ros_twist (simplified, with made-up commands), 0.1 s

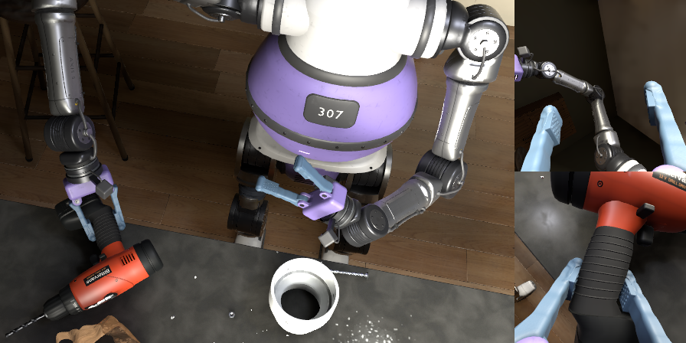R 500 -411 64, 43 32 -84, 59 -80 -1, 42. L 423 -81 249, -3 -84 54, 6 54 84, 100. Camera 987 -73 1104, -55 -5 -83, -18 98 6

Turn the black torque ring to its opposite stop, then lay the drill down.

right_twist: {linear: {x: -0.002, y: 0.001, z: -0.113}, angular: {x: 0.00, y: 0.00, z: 0.00}}
right_gripper: {position: 0.001}
left_twist: {linear: {x: 0.000, y: 0.000, z: 0.000}, angular: {x: 0.00, y: 0.00, z: 0.00}}
left_gripper: {position: 0.100}
